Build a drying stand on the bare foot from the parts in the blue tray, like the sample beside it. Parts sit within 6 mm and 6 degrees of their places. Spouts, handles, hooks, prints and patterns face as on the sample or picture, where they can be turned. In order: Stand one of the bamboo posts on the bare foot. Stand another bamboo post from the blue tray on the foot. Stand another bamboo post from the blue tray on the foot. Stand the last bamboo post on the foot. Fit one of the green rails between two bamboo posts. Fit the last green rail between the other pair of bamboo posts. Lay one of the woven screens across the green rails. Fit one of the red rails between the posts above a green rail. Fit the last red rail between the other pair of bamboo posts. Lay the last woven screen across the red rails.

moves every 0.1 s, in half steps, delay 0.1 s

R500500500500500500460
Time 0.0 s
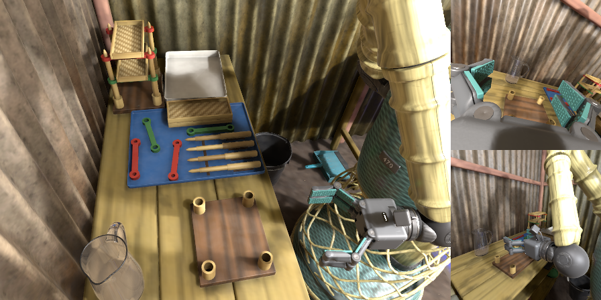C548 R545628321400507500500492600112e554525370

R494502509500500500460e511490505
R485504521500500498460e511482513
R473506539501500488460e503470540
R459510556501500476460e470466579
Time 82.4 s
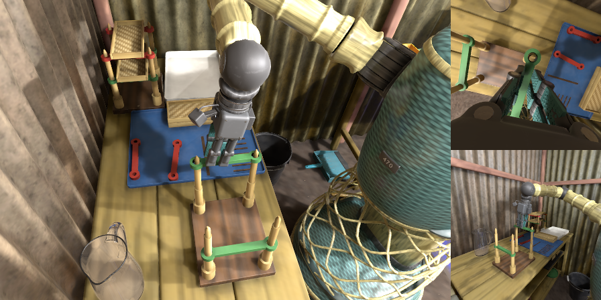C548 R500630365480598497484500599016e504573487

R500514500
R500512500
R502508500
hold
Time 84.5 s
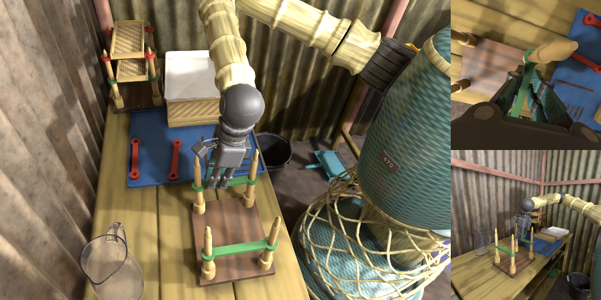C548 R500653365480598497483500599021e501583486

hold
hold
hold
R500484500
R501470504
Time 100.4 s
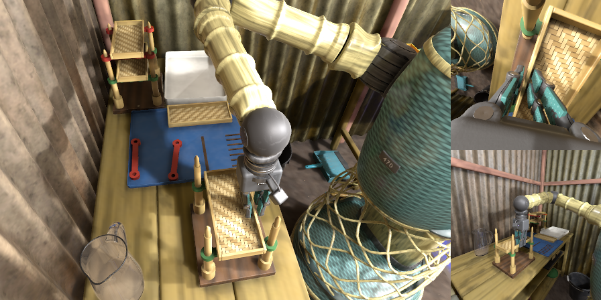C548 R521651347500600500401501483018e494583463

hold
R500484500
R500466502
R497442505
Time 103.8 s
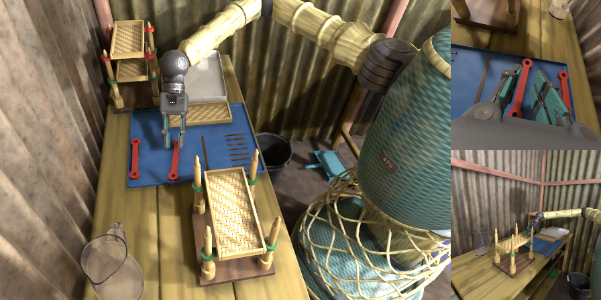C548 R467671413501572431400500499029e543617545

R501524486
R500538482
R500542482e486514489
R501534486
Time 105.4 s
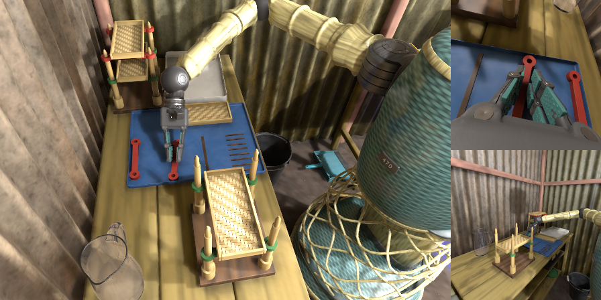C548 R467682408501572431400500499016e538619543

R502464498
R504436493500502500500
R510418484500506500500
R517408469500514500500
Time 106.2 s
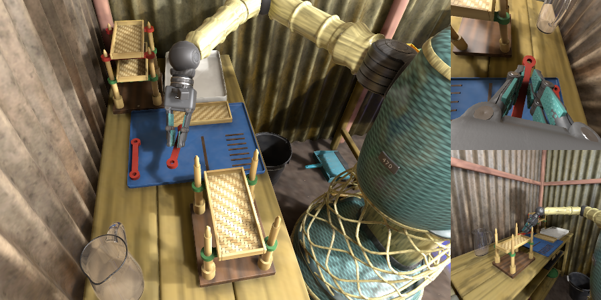C548 R472655400489572432401500515016e539613543

R527420451500540500500e474478478
R526424450498540500500e467474472
R526420450498540500500e459468462
R528422449500540500500e450458450
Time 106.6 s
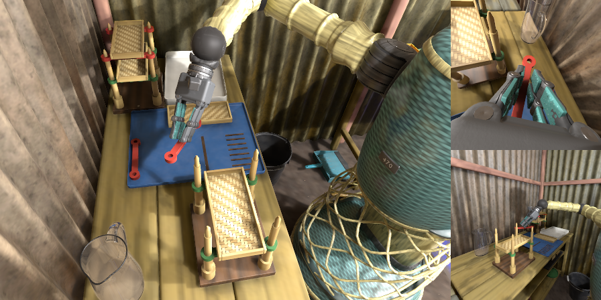C548 R478637389470572438410500543016e534608538

R530424447500540500500
R531428443500538500500
R534436438500538500500
R538444433500540500500
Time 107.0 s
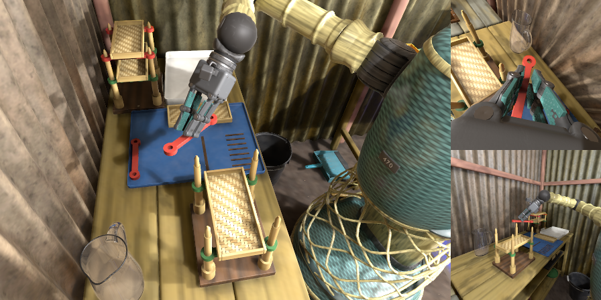C548 R484621378453572449426500567016e522598526

R541452427500540500500
R544462424500540500500e437426371
R545474420500540500500e442430358
R548486416500540500500
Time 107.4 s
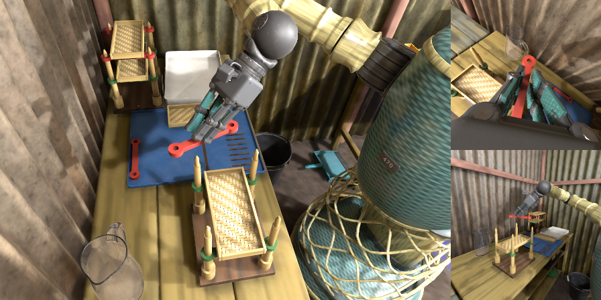C548 R493611363440572464449500586016e509582502

R548494413500538500500
R552502407500534500500
R552508405500526500500e479458339
R542518413500516500500
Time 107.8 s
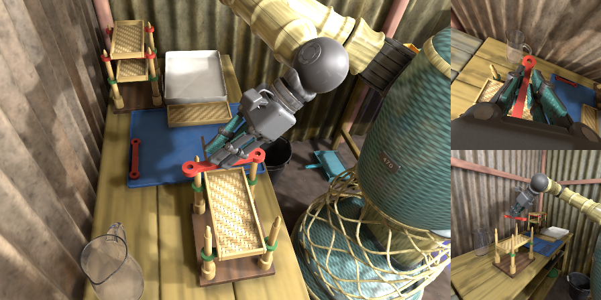C548 R502609347433572480472500596016e500567468

R531526427500508500500e498474399
R517524451e510468439
R510516474e511474472
R503510488498500498500e506488491
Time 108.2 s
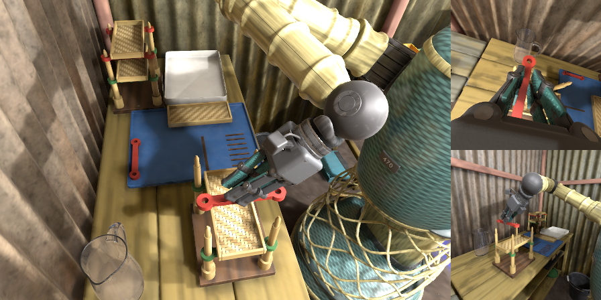C548 R510613330431572489483500599016e500561444

Re502498498
hold
hold
hold
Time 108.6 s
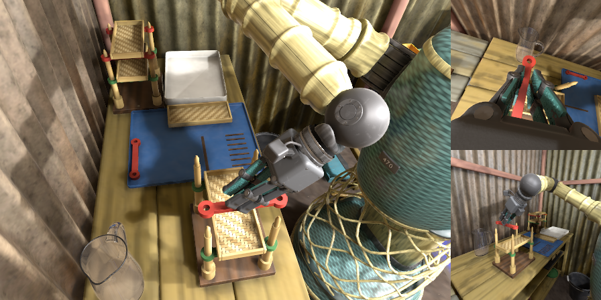C548 R510615327432572488483500599016e500559443

hold
hold
R502510490
R502522480502498500500
R503536476
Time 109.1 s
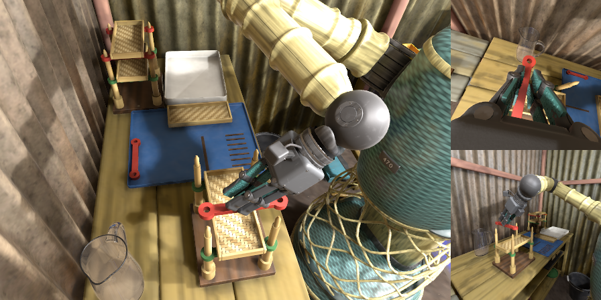C548 R511616326432572488483500599016e500559442

R504546480
R504546491
R502544498
R502532500
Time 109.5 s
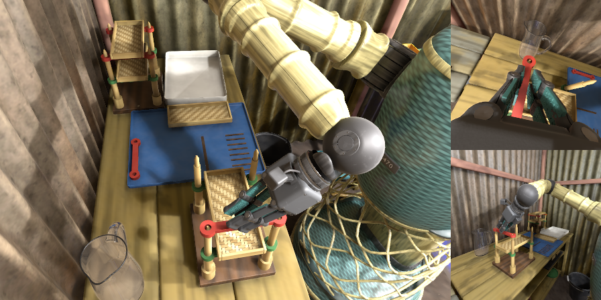C548 R511626323432572488482499598016e499563436

R502520500
R500510500
hold
R500502500
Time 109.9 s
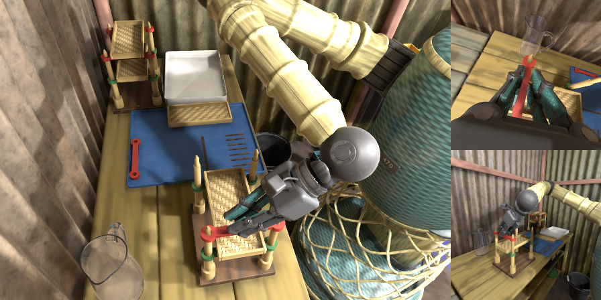C548 R511630323432572488482500598016e498565435

hold
R500502500500500500511
hold
hold
hold
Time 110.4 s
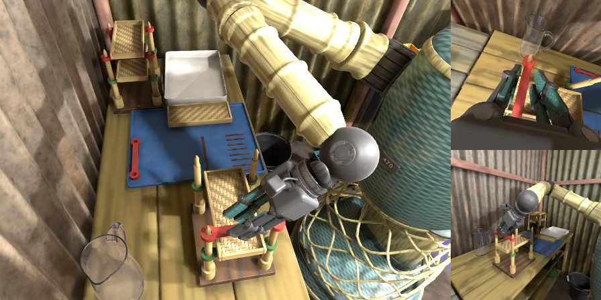C548 R511630323432572488482500598027e498565435

hold
hold
R506484499
R507468504
R500452518500502500500e507482524
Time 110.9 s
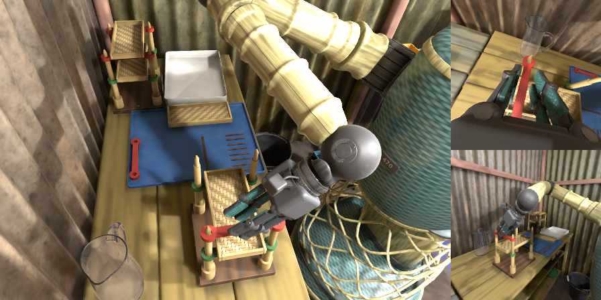C548 R512629323432572488482500598027e498564435

R483442537500506500473e508484547
R460448559498514498500
R443462573498522498500
R434472575497530495500
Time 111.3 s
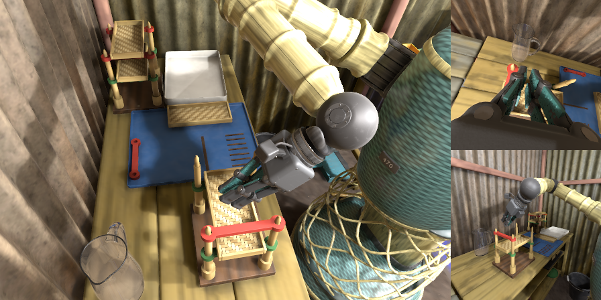C548 R506617333432573492490501599000e500561445

R433480571497534495500e521472562
R435486569497536495500e523468552
R440488566497538495500e525468545
R440502566497538495500e524472538
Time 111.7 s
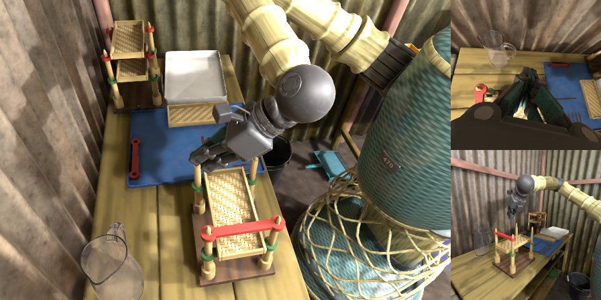C548 R492613348434575507515503599000e503557459

R440510566497538495500
R445524563497538495500
R446538559497538495500e508494520
R446546558497538495500e509492516
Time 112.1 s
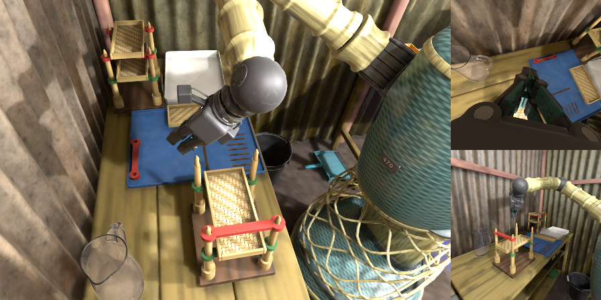C548 R479617362442578523542505591000e506555467

R450542556497538495500
R450550556495536495500
R448552556495536495500
R451548555497538495500
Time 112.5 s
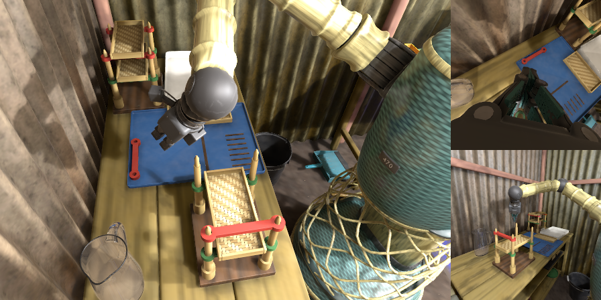C548 R468628375453581535566505575000e506557472

R453548553497538495500
R451552555497536495500e487540520
R450552556497536495500
R451550555497536495500
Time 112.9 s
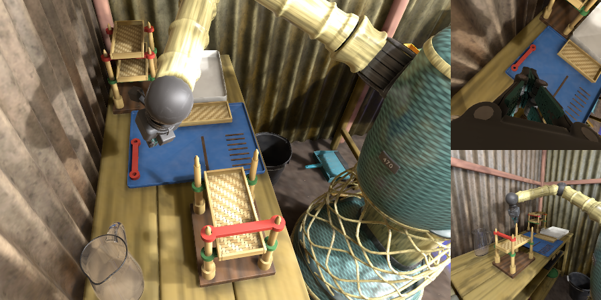C548 R457638387468584544584504554000e503565476

R451550553497536495500
R450554556497536497500
R448560560497534497500
R447566562497528497500
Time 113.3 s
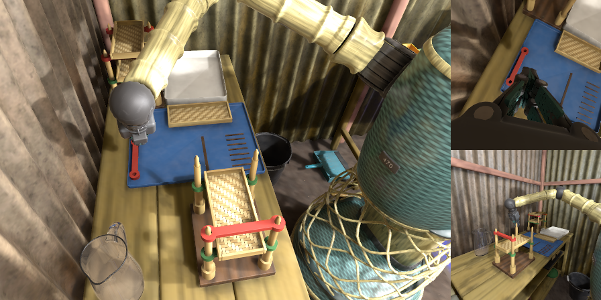C548 R446650399484586548596502529000e501573479

R450570558497520497500e491548521
R463570547498510500500e492544517
R478566532500504500500e493534511
R490548516
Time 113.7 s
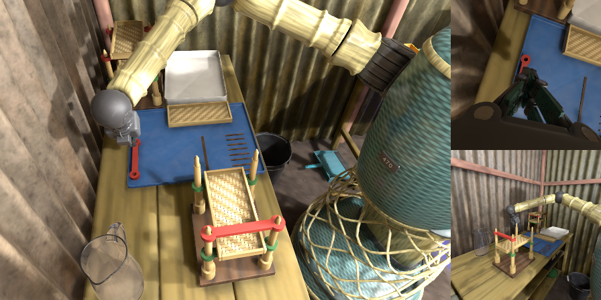C548 R436665411492587548599500516000e500582482

R496528507
R502512502
R502504500
hold
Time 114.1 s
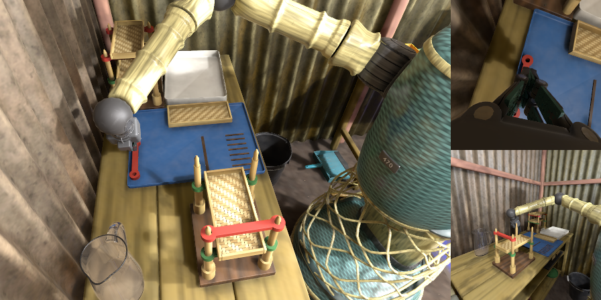C548 R435671412492587548599500516000e499585483

hold
R500498498
hold
R500500498
R499510504
R498524508
R496536509
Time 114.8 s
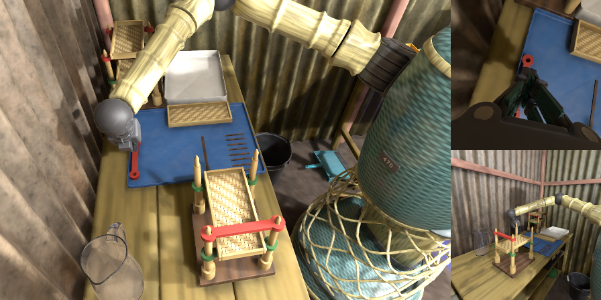C548 R435672413492587548599500516000e499586483

R496540509
R499532506
R502520502
R500508498
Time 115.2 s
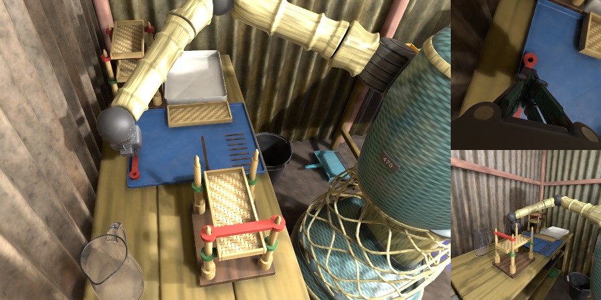C548 R434680415492587548599500516000e498589483

R502504498
R506504501
R510504502
R514504503
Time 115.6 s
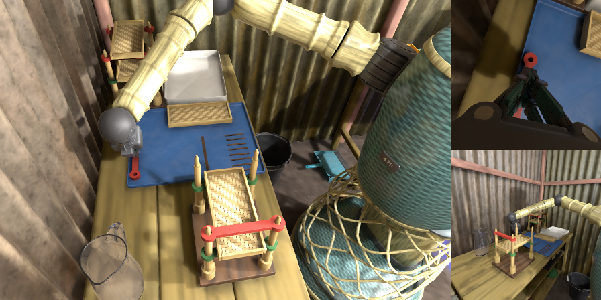C548 R435680415492587548599501516000e498589483

R516504504
R514504503
R512502503
R508496502
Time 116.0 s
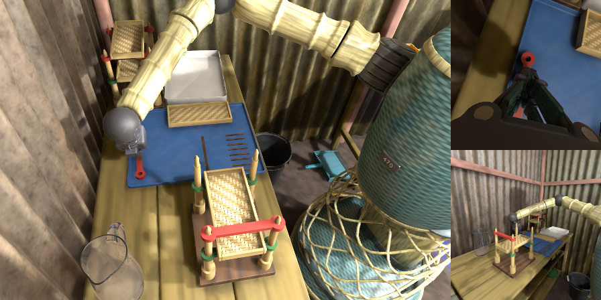C548 R438681415492587548599501516000e499589485

R504486499500500500517
R502470492
R503464488
R500472490
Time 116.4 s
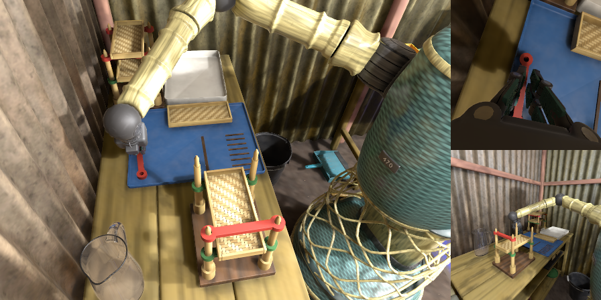C548 R438677414492587548599501516023e499587486

R500484492
R501492496e498502498
Re500506502
hold
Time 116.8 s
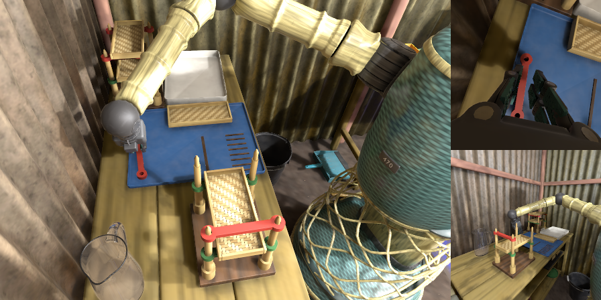C548 R438674413492587548599501516023e499586485

R500498498
hold
hold
R500506500500494500500
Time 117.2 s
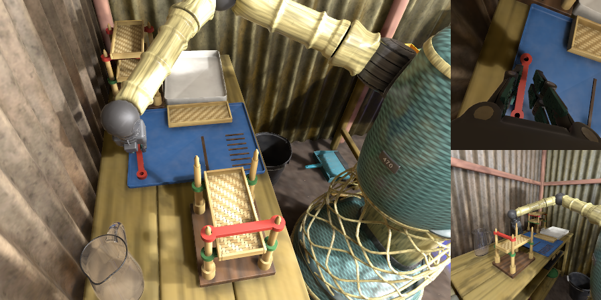C548 R438673413492587548599501516023e499586485

R498514502500490500500
R497526505502486500500
R499534506502486500500
R499532506500492500500
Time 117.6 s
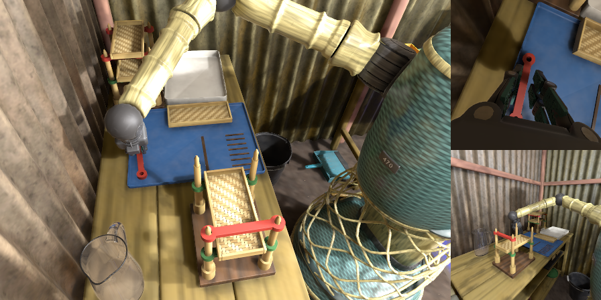C548 R438678414488587548597500524023e499587485

R499522506
R500512502
R502506500
hold
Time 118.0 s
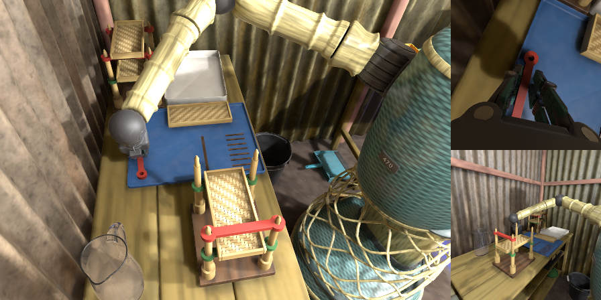C548 R438682414487587547597500526023e499589486

hold
R500498500500500500477
hold
hold
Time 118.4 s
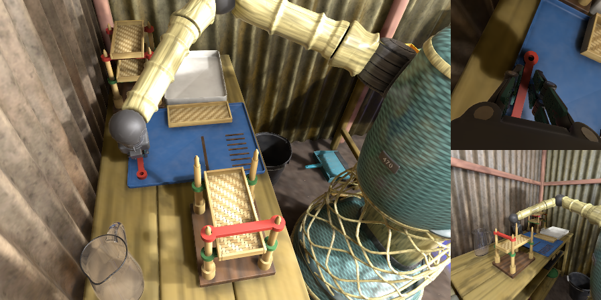C548 R438682415487587547597500526018e499589486

hold
hold
hold
R500482498
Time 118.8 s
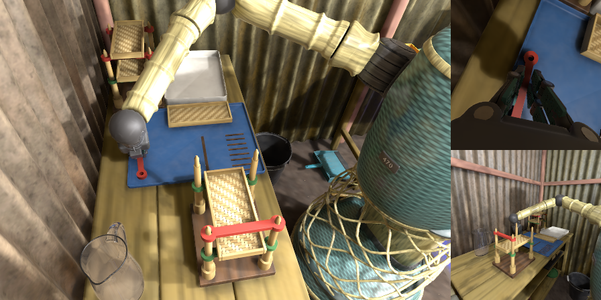C548 R438682415487587547597500526016e499589486

R503464497
R512442492500496500500
R523426487500492500500
R540420476500482500500
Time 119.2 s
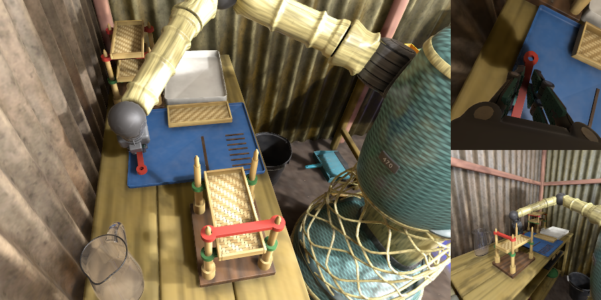C548 R439673414486587547596501528016e500586487

R552424469500472500500e518468518
R555436467502464500500
R550446470502462498500
R545450473500462498500
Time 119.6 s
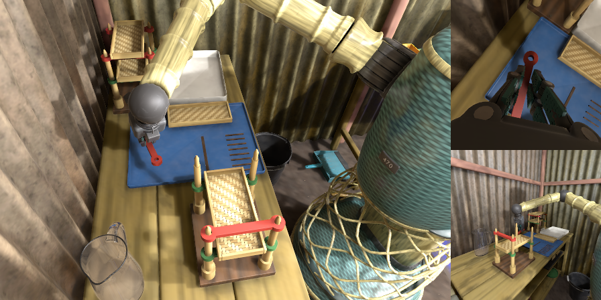C548 R450658407475587543587501549016e504579491

R545450473500462498500
R547452472500462500500
R548452470500462500500
R548454470500462498500
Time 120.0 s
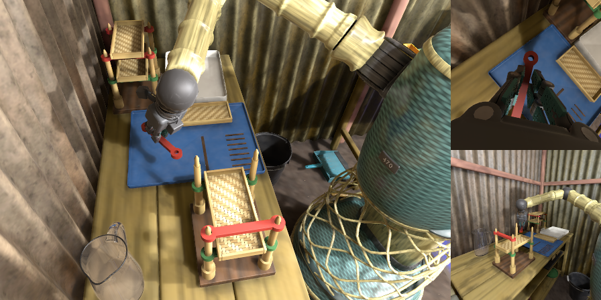C548 R460648402464587534570500572016e508573495

R547454472500464498500
R547454472500464500500e514488520
R548452470500462500500
R548454470500462498500
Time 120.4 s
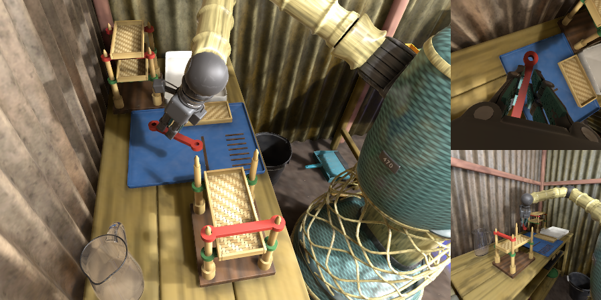C548 R470638395456587523547500588016e512569499

R548454470500462498500
R548454470500462500500
R548454470498462500500
R548454470498462498500
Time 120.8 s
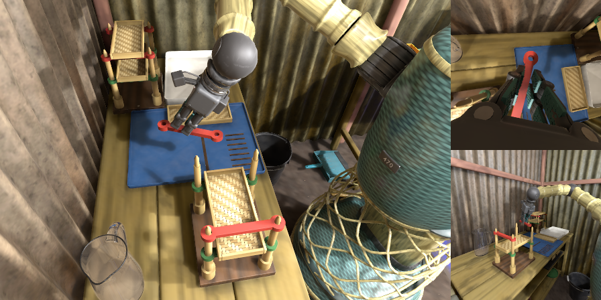C548 R481628389451587510520500598016e515565502

R550454468500462498500
R558452460500464500500
R564450451500466500500e505480489
R559462446500476500500
